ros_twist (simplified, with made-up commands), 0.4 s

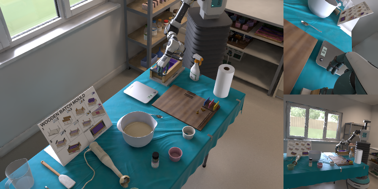R 454 -494 128, 0 0 -100, 58 -81 0, 40, tips 15 17 125, 24 73 125, 7 72 125, -10 40 66, -21 40 59. Base. Camera 2090 -914 1434, -73 11 -67, 15 99 0

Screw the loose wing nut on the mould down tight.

twist: {linear: {x: -0.007, y: -0.029, z: -0.001}, angular: {x: 0.01, y: 0.00, z: 0.19}}
gripper: {position: 0.033}
thumb: {thumb_x: 0.000, thumb_y: 0.009, thumb_z: -0.003}
index: {index_x: 0.000, index_y: 0.000, index_z: 0.000}
middle: {middle_x: 0.000, middle_y: 0.000, middle_z: 0.000}
ring: {ring_x: 0.000, ring_y: 0.000, ring_z: 0.000}
little: {little_x: -0.002, little_y: -0.003, little_z: 0.001}
cmd_vel: {linear: {x: 0.000, y: 0.000}, angular: {z: 0.000}}
